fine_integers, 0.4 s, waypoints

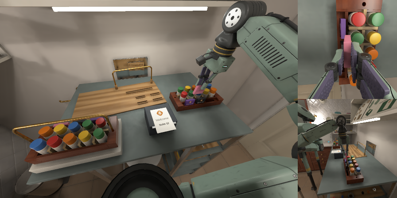R 583 -310 154, 12 2 -99, 99 8 12, 12. Base. Head -8 43. Camera 238 -11 420, 72 -10 -68, -13 -99 0
58339,-30954,15405,20762,22484,1465,1179,0,0,0,-1345,7516

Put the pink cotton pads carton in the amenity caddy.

57898,-39587,12582,20723,22253,1524,991,1,-11,-1,-1340,7516
